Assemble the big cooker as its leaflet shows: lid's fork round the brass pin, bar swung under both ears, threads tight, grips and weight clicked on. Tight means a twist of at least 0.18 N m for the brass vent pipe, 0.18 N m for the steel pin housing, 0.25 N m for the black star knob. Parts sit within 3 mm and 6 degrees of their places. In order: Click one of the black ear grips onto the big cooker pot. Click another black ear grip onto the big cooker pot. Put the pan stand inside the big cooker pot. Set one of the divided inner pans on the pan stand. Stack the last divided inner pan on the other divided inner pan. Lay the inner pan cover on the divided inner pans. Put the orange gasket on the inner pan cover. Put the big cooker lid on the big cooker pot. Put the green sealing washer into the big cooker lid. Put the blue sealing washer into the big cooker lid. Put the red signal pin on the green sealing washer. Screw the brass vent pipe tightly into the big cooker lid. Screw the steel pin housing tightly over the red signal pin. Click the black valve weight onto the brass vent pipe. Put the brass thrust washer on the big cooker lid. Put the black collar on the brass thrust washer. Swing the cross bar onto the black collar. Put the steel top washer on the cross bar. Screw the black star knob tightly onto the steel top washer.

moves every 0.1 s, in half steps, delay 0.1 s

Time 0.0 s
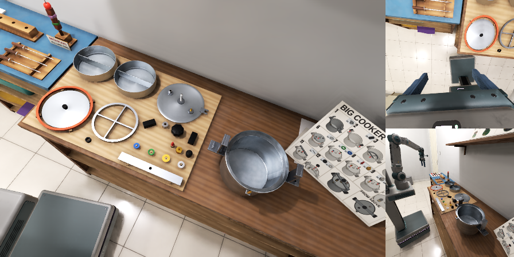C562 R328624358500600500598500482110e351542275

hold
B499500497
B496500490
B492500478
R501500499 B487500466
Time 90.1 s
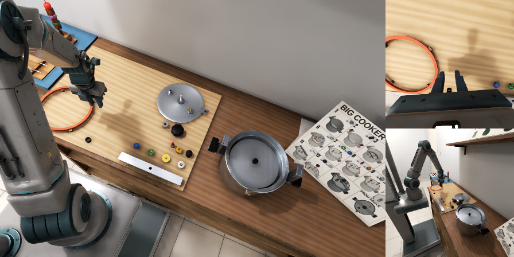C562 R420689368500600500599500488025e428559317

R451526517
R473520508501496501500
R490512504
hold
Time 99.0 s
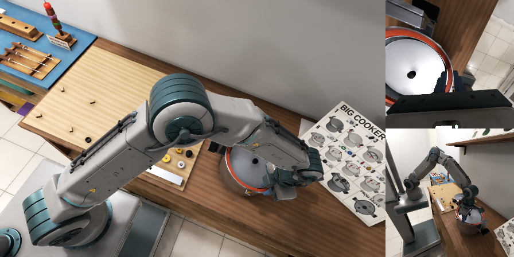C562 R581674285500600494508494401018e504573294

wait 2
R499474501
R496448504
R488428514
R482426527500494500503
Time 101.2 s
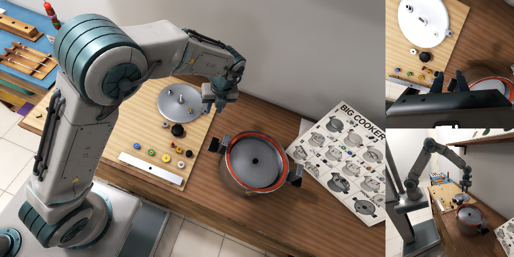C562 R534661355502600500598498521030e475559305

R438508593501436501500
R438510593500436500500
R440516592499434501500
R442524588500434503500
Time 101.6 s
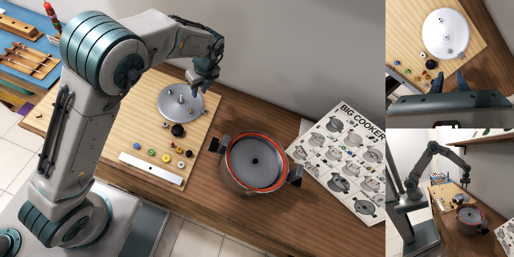C562 R521662375502600500578499563030e475563312

R451544577501442501500
R458564562501456501500
R474582540500476500500
R488584519
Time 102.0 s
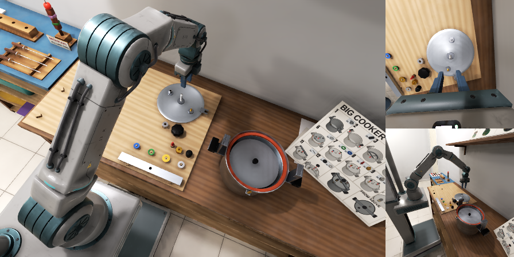C562 R510673390500600500548500588030e477572322

R495566507
R499542501
R500520500
hold
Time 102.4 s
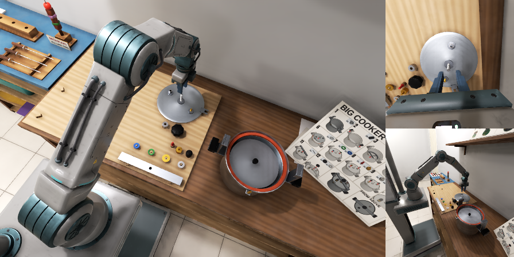C562 R509686391500600500547500588030e478577326

hold
hold
hold
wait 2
R500518497
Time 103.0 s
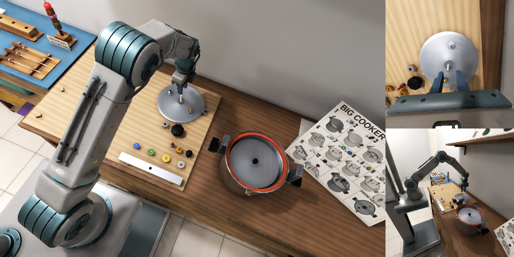C562 R509686391500600500548500588030e478577326

R500540494
R500556494
R499558496
R500548497
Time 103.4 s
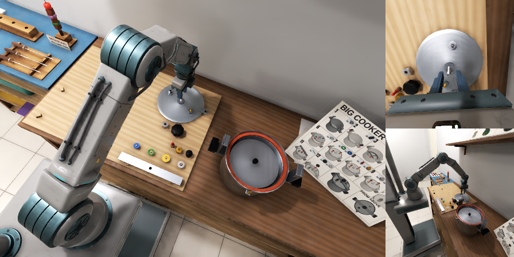C562 R509696390500600500548500588030e480582328

R500534500
R500516500
hold
hold
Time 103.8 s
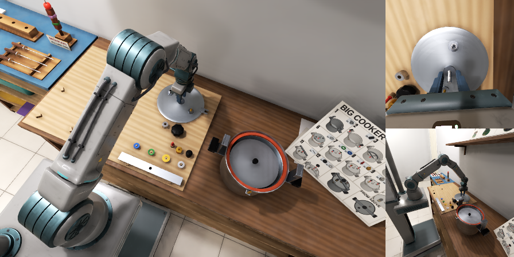C562 R509701390500600500548500588030e481584330

R500500500500500500470
hold
hold
hold
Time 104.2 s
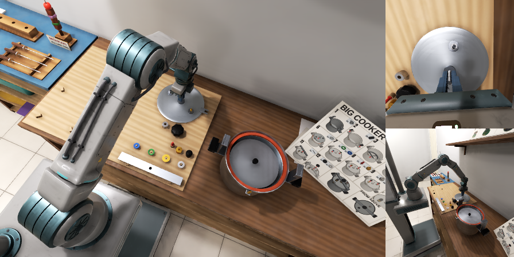C562 R509701390500600500548500588009e481584330

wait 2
R500476500
R500450500
R501420501
R501404499
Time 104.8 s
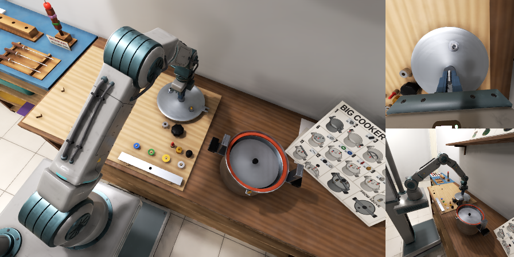C562 R509692390500600500548500588009e479579327

R500400500e479454471
R500402500e477458472
R499402501e480462472
R501402499e483464472
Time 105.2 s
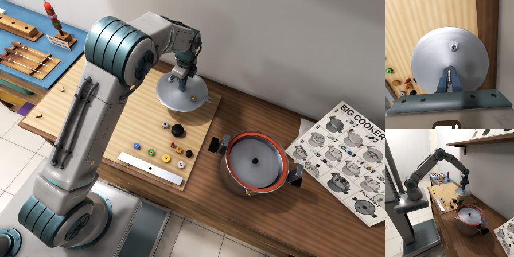C562 R509672390500600500548500588009e475571321

R506404495
R511410488500502500500
R523430474501514501500
R535452458500526500500
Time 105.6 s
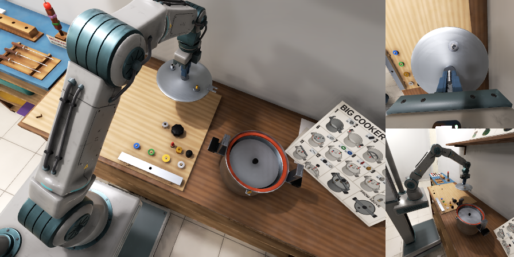C562 R512654388500600500551500586009e473564314

R550474442500536500500
R557486435500538500500
R560490430500540500500
R560492430499540499500
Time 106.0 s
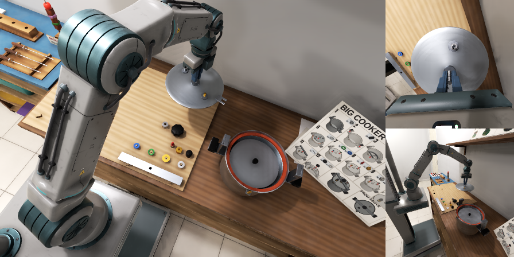C562 R523651375500600500572500569009e475560308

R560490430499540499500
R559490431500538500500
R559492431500538500500
R559492428500538500500
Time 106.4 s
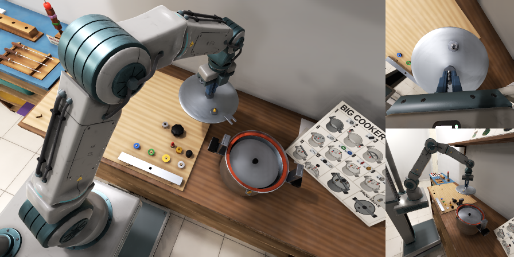C562 R536650360500600500589500546009e477558302

R559490431500540500500
R560490430499540499500
R559492431499538499500
R559492431500538500500
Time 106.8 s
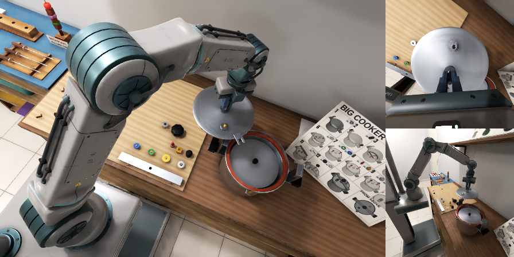C562 R549648345500600500598500518009e481558298

R560490430500540500500
R560492430500540500500
R559492431499538499500
R559492431499538499500
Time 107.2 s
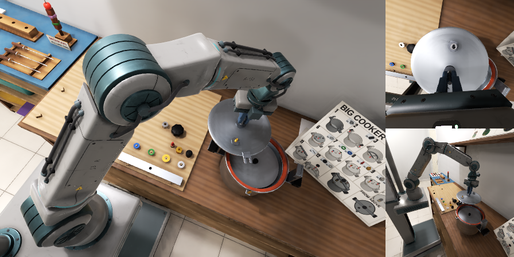C562 R562647331500600500599500489009e486560295

R559490431500540500500
R559492431500540500500
R551502438500538500500
R544518447499534499500
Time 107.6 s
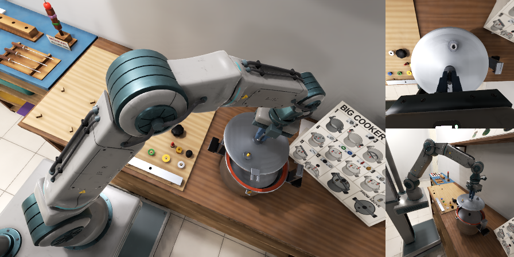C562 R574647317500600500592500461009e493563292

R532542463499522499500
R518560478
R506554492
R501534499
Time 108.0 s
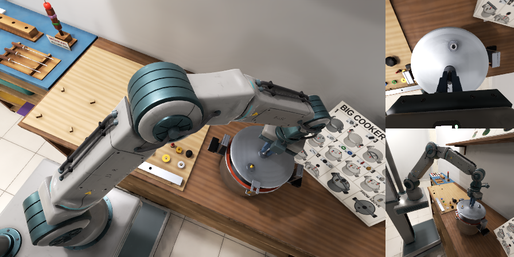C562 R579658311500600499588500452009e498567293

R499512499
R499502499
hold
hold
hold
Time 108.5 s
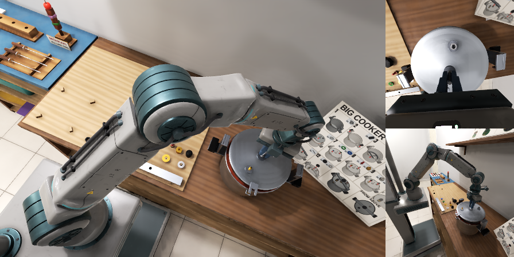C562 R579660311500600499588499452009e499568293

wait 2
R500502500
R500508503500502500500
R500514503
R501516501500502500500
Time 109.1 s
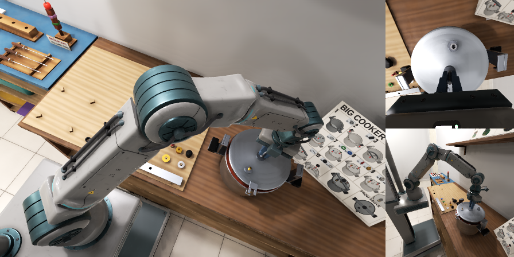C562 R579662312500600499588499452009e499569293

R500520500
R499520499e504508510
R497518500
R499512501
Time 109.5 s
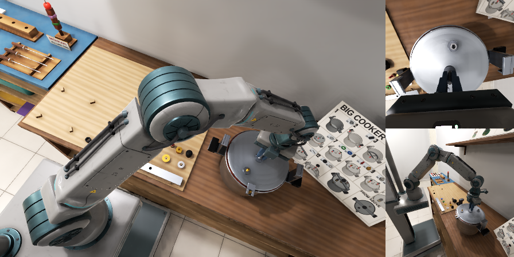C562 R579667312500600499587499451009e500571295

hold
hold
R500504500500500500521
hold
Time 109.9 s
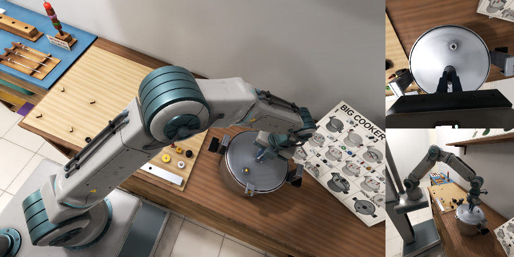C562 R579667312500600499587500451030e501571295

hold
hold
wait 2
R499478499
R499452499
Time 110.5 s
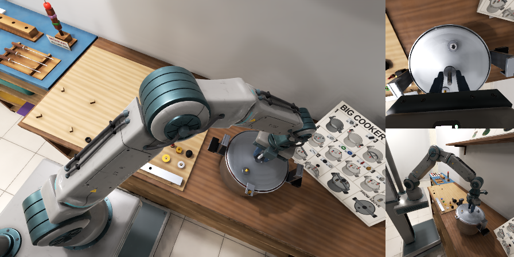C562 R579668312500600499587500451030e500571295

R496428501
R487422504500500500504
R459438508
R426466510
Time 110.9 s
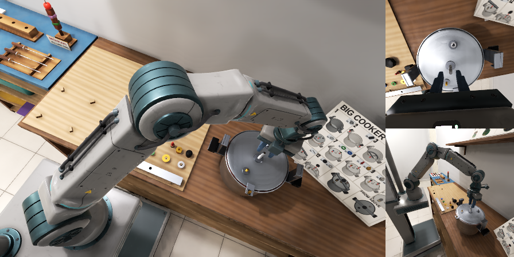C562 R577653312501600500587499451034e494564293

R404494516500502500500
R400512517
R397522517
R396524516
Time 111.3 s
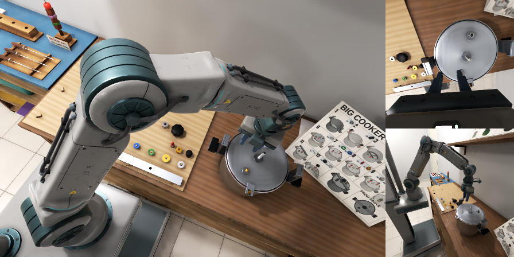C562 R557653315501600500587499450034e479554291

R396522516500502503500
R397522517500502503504
R399522516500502500500
R399522516
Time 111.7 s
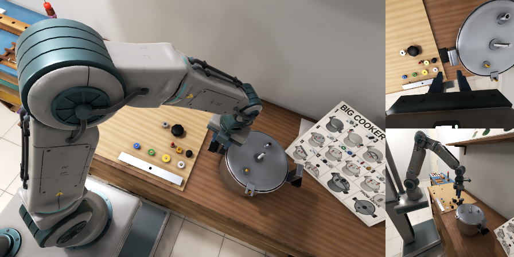C562 R535658319500600500586500449038e468548287

R397522517500502500500
R397524517
R397522517
R397522517500502503500
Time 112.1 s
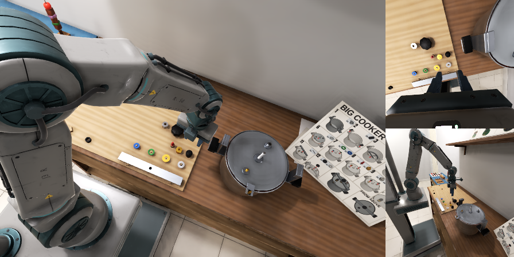C562 R514663322501600500586499448038e458545284

R399522516
R399524516500502500505
R403532515
R410546514500502500497
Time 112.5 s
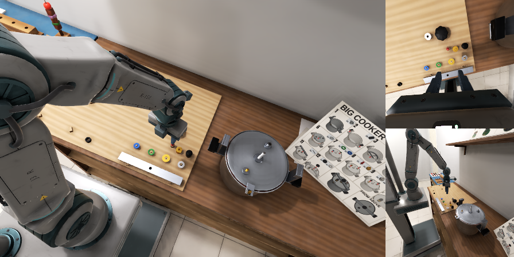C562 R492668325501600500585499447043e452543282

R440570511
R468588507
R489594502
R497586500
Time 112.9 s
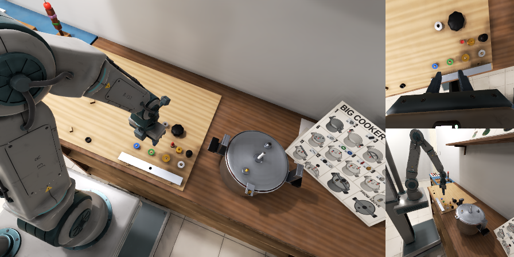C562 R481683327501600499585499447040e456548296

R500562500
R500538500
R499516499
hold
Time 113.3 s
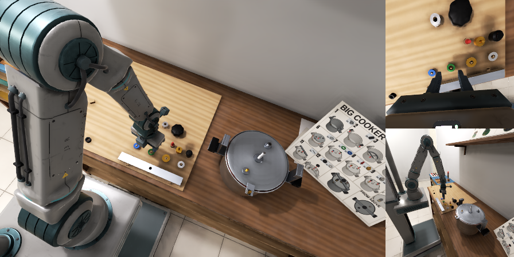C562 R481695327500600500585500447040e462553304

hold
hold
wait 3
R503516497
R504532496
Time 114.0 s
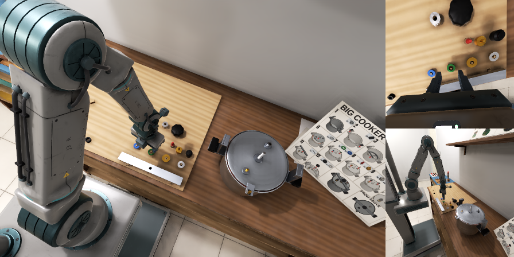C562 R481695327500600500585500447040e463554305

R504544496
R503546497
R501540499
R500526500
